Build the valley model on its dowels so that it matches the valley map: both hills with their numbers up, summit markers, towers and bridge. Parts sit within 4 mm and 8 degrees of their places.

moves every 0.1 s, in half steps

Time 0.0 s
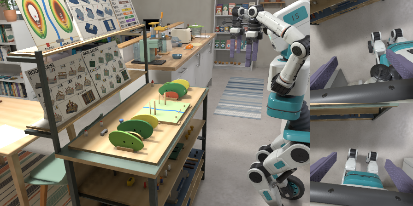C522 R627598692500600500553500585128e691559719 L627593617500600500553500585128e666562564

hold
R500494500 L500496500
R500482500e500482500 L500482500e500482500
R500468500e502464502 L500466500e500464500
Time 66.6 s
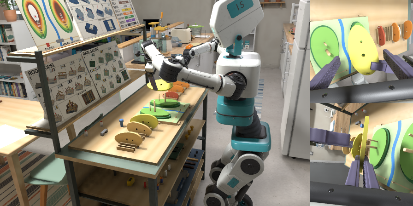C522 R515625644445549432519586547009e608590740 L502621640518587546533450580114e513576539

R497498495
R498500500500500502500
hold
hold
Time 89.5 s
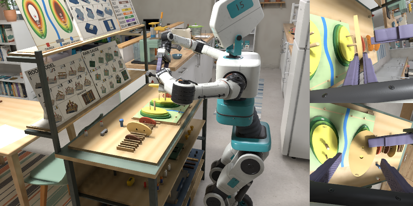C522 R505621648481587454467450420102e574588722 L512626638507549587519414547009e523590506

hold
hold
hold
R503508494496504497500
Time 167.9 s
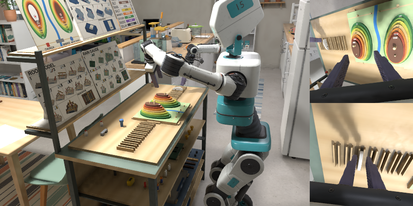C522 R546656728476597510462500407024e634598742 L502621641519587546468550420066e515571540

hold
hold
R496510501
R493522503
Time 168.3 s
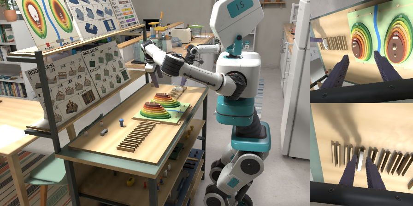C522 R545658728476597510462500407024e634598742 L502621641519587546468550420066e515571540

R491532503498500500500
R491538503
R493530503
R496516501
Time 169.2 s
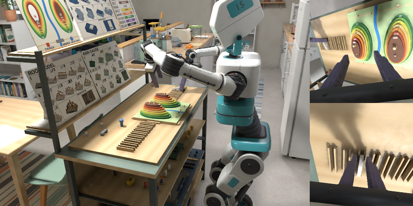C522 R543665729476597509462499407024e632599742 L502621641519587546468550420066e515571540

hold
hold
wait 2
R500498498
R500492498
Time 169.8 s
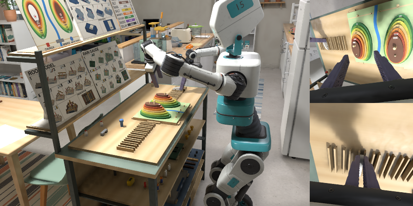C522 R543665729476597509462499407009e632599742 L502621641519587546468550420066e515571540

R500482500 L500498500
R498466498496500501500
R497450493491500504500
R490442476484500507500
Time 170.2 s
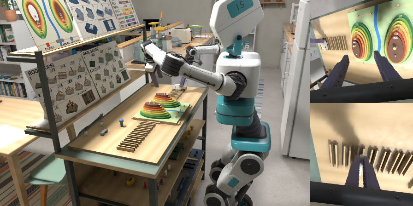C522 R543658728474596506462496407009e633598742 L502621641519587546468550420066e516571540

R485446459480500511500
R475454435476500512500
R468464417473500513500e490484498
R464470408473500513500e486488501
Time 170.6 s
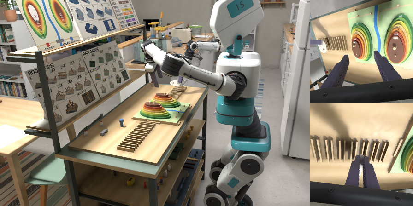C522 R538647714466593489463476410009e633596742 L502621641519587546468550420066e516571540

R462472406471500513500e484490501
R464476404471500513500
R464470406471500515500
R466472407471500513500
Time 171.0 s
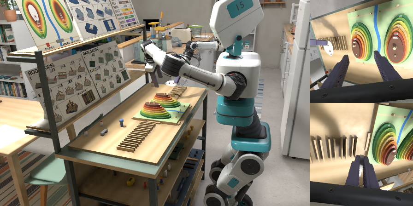C522 R530641693456585470467454418009e628594742 L502621641519587546468550420066e516571540

R464472406470500511500
R464474406470498511500
R464472406471498513500
R464472406471500513500e466490498
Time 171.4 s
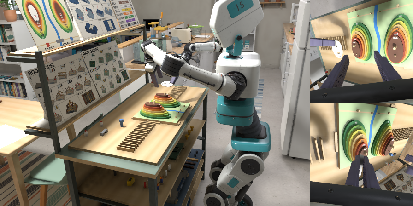C522 R521634669449571451472432432009e618592741 L502621641519587546468550420066e516571540

R464472406470498511500
R464472406470498511500
R465474410472498511500
R471478424476498510500e457498492
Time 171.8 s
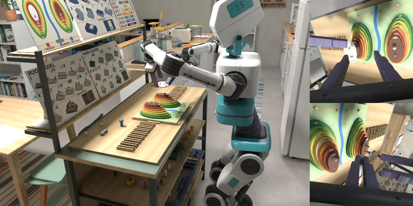C522 R514629651446556437478419446009e609592740 L502621641519587546468550419066e516571540

R478484443481498507500e465494492
R486490467489500504500e477498494
R495496485495500503500
hold
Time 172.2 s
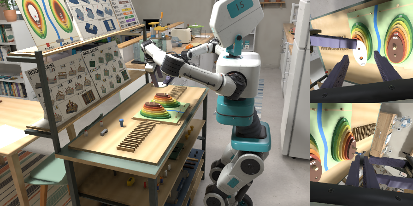C522 R511626643444548432481413454009e604591739 L502621641519587546468550420066e516571540

R500500500
hold
hold
L505506505498498500500
L511516508498494498500
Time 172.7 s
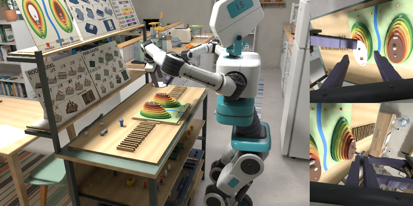C522 R511626643444548432482413454009e604591739 L502621641519587546468549419066e516571540

L514524513498492498500
L511528516498494498500
L508522514
L503512507500500500460
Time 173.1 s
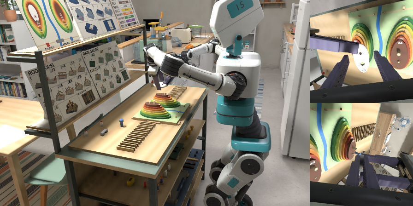C522 R511626643444548432482413454009e604591739 L505627644518587545472549417066e515572542

L502504502500500500460
L500502500500500500460
L500500500
L500500500500500500460
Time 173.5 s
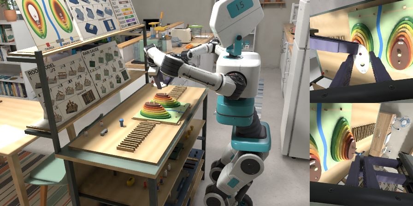C522 R511626643444548432482413454009e604591739 L505627644518587546472549417039e515572542

L500500500500500500490
R500500500500500500517 L500500500500500500490
L500500500500500500490
hold
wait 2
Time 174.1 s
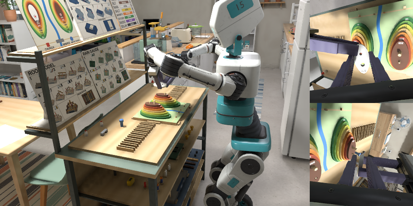C522 R511626643444548432482413454026e604591739 L505627644518587545472549417039e515572542

hold
R502500502 L500500500502502500500
R506494509 L498500498501512506500
R514488523500500498500 L495502493500526512500
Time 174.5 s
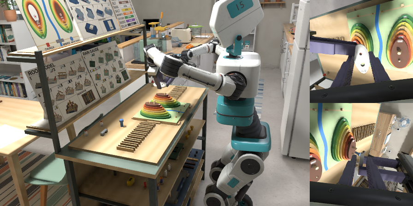C522 R512625644445548432482413454026e605591739 L504627644518587545465548420039e515572542

R524486547505498495500 L492506490500548522500
R531488566510496492500 L486510487502570535500e495508515
R532492583515494486500 L485512483503584541500e495508515
R530496593519490483500 L485512483502590543500e495508515
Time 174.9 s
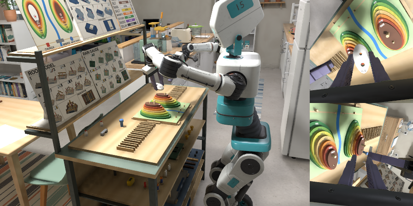C522 R518623660451558435477419446026e615593741 L501630641517592536417533454039e513574545

R529502597522490480500 L483514483501594541500e495510515
R531504601522490480500 L481514480499596538500e495512515
R530504603522490480500 L483512481500596535500e495512515
R529504601522490480500 L485512483499598530500e497510518
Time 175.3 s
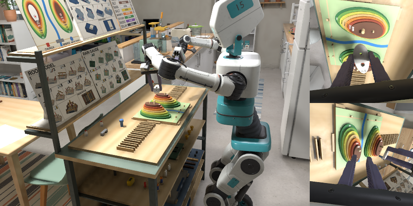C522 R525624682466574442470433432026e619592741 L498633636512596525403506525039e512577548

R527504598524490480500 L483512481497600530500
R526504594522490480500e485478495 L483514481495600528500
R521502575517492483500e485480495 L483512481494600523500
R515502553512494488500 L483512481492600521500
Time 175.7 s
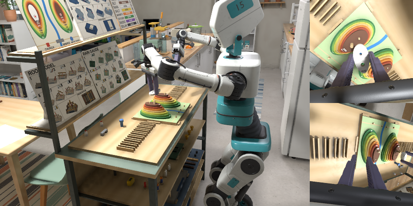C522 R530624700480585451468447422026e616589741 L494635632508599513449493586039e512579552

R507502530509496494500 L485512483491600517500
R502502511 L485514483491600515500
L485516483492592513500
L486516485492580511500
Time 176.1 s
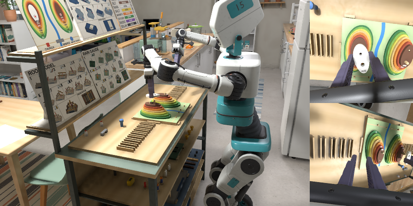C522 R531624703482587453468450420026e615588741 L490639628503600503519497598039e511582555

L492516490493556507500
L495514495495532505500
L498510498497514504500
L500504498500504500500
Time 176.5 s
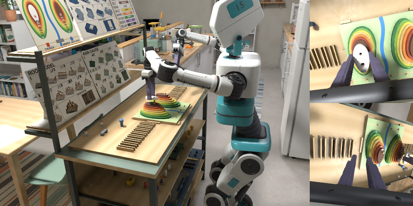C522 R531624703482587453468450420026e615588741 L490641627500600499541501591039e511583556

hold
hold
R500500502
hold
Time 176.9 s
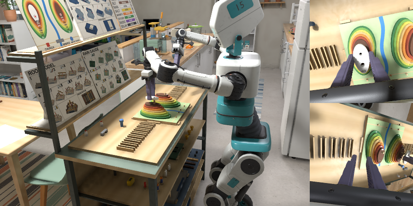C522 R531624703482587453468450420026e615588741 L490641627500600500541500591039e511583556

hold
L498502500
L498506500e502492498
L500510500e501496496
L502514500502498502500
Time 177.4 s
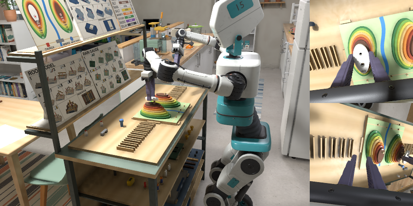C522 R531624703482587453468450420026e615588741 L489642627500600500541500591039e511582556

L500518500
L500520500500500500500
L500520502
L500520500
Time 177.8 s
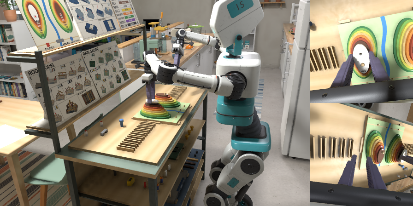C522 R531624703482587453468450420026e615588741 L490647627500600500540500592039e510584555

L500514500
L500510500500500500516
hold
hold
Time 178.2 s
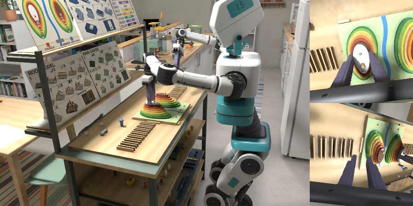C522 R531624703482587453468450420026e615588741 L490649627500600500540500592039e510585555

hold
hold
hold
L500498502
L500488500502496500500
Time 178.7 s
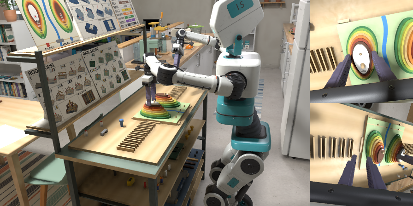C522 R531624703482587453468450420026e615588741 L489649627500600500540500592055e510586555

L496474497502490502500
L485466491503472505500
L473464483509452508500
L453478467514430511500
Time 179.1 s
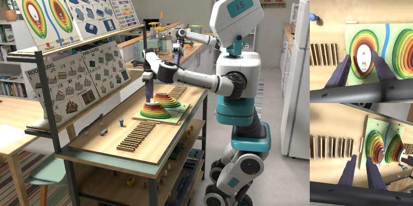C522 R531624703482587453468450420026e615588741 L486642625496600503519498598055e511582551

L433496453518414513500
L420510445520408512500
L417516444522406512500
L415520444526406511500e508510443
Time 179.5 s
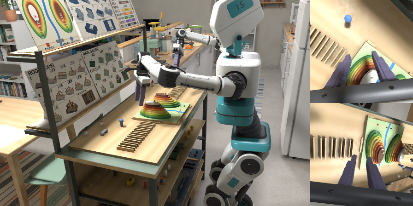C522 R531624703482587453468450420026e615588741 L470643614481598510453482586055e511584538

L415520442529408509500
L415518442533410506500
L415518442540412505500
L415518442542412505500
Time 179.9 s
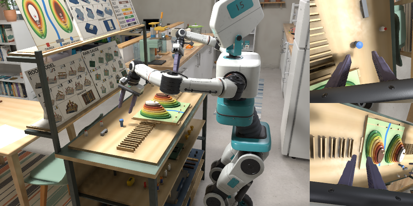C522 R531624703482587453468450420026e615588741 L450648601467593517412463529055e513588526

L417518442542412505500
L415518444546416502500
L415518442551418501500
L415518442555420500500e509526473
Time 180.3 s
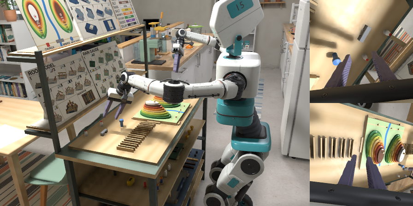C522 R531624703482587453468450420026e615588741 L431652588452585522417465456055e515595519

L417518444557422500483
L423520452553432499500
L432520461545444500500
L450516475528460501500
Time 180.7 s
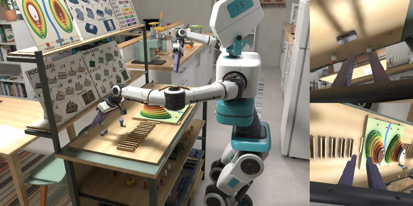C522 R531624703482587453468450420026e615588741 L414656577441576526453494412038e516601516

L469512490514478501500
R500500500 L486508499506492501500
L496504501
hold
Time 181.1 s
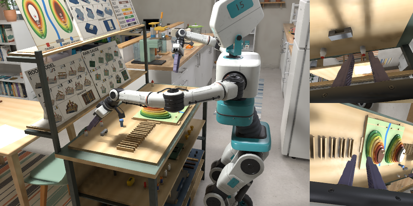C522 R531624703482587453468450420026e615588741 L410658575438574525462500407038e515603518

L500500500500500500500
hold
hold
L494506499
L486514499
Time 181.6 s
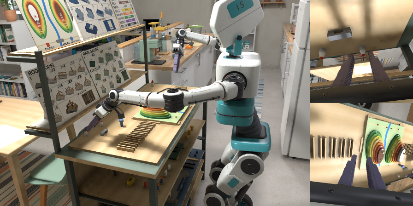C522 R531624703482587453468450420026e615588741 L409659575438574525462500407038e515603518

L479526502
L472532507
L470534511
L474530510
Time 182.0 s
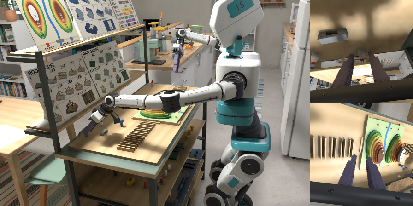C522 R531624703482587453468450420026e615588741 L403666577438575525462500407038e512607526

L482522507
L489510504
L496504501
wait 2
L500500498500500500462
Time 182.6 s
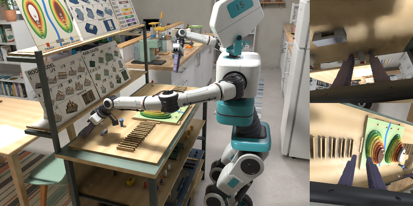C522 R531624703482587453468450420026e615588741 L401669577438574525462500407038e511609530

hold
L500500500
hold
hold
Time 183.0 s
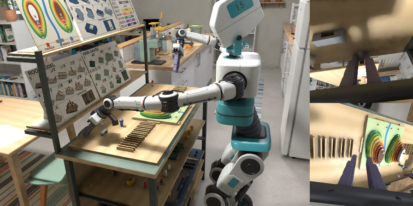C522 R531624703482587453468450420026e615588741 L401669577438574525462500407017e511609530

hold
hold
L504494503
L509486506
L526478513
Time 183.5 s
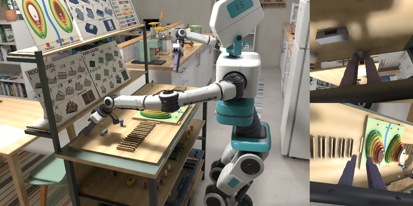C522 R531624703482587453468450420026e615588741 L403667578438574525463500407017e511608529

L546474525
L567470534
L582472543
L589474546
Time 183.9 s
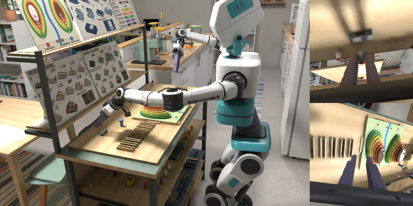C522 R531624703482587453468450420026e615588741 L418660587437574525463500407017e514603519

L591474547e513474474
L589474546
L589474546
L589472548
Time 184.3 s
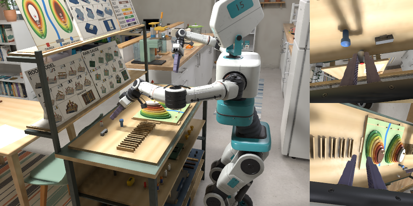C522 R531624703482587453468450420026e615588741 L439654597437574525462500407017e517598515

L589472548
L591474549
L589472548e492480521
L589472548e491472525
